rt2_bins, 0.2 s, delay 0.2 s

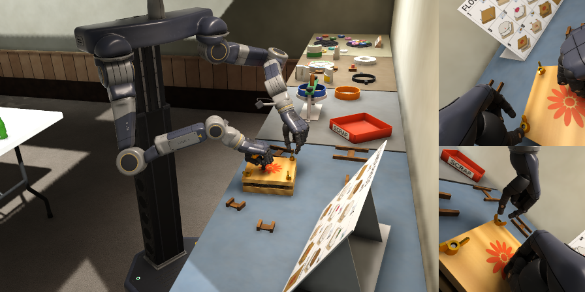R 441 118 920, 16 21 -96, 59 76 26, 0, tips 21 44 80, 18 44 123, 6 44 75, -10 40 66, -22 38 60. L 464 246 953, 0 0 -100, -99 11 0, 10, tips 17 -29 124, 15 -65 125, 6 -43 69, -10 -41 62, -22 -40 56. Base. Camera 1378 -848 1658, -70 57 -44, 65 76 -5

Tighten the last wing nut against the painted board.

0 128 128 128 128 128 128 255 128 128 128 128 128 128 128 128 128 128 128 128 128 128 128 147 98 130 128 139 135 229 128 128 128 128 128 128 128 128 129 128 128 128 128 128 129 128 128 128
